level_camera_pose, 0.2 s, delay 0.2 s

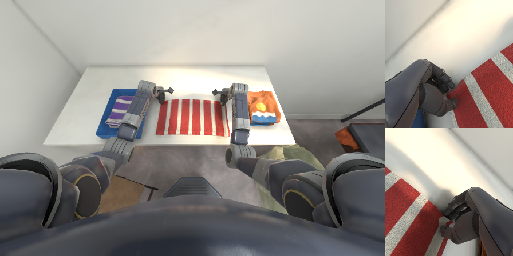R 197 650 533, 0 100 -4, -1 4 100, 20, tips 15 29 125, 21 65 126, 4 64 126, -12 62 122, -28 65 109. L -194 651 545, 0 100 -4, 0 -4 -100, 19, tips 15 -29 125, 21 -62 126, 4 -63 125, -13 -65 121, -27 -66 110. Base. Head 0 62. Camera 667, 0 88 47, 100 0 0
R549663383500600496499504600020t500500500i500500500m500500500r500500500l500500500 L452663386500600496500496400019t500500500i500500500m500500500r500500500l500500500 B500500500 E500500

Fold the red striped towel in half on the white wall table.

R549663382500600496499504600002t501509500i500489500m500490500r500490500l500492500 L452663385500600496500496400003t500492500i500511500m500509500r500508500l500510500
